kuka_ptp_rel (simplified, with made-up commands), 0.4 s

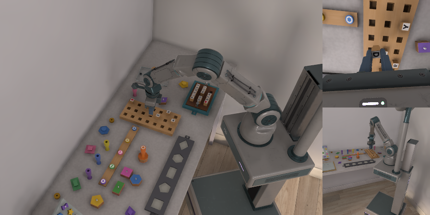R joints 7 43 -34 106 34 41 -34, 485 -264 100, 0 -1 -100, -43 -90 1, 18. Torso joints 576. Base. Camera 772 821 1413, -19 -63 -75, -97 24 5

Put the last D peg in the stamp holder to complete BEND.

PTP_REL {A1 9.13, A2 -6.65, A3 3.61, A4 9.65, A5 -3.95, A6 -5.77, A7 -23.22}
GRIP(0.0)
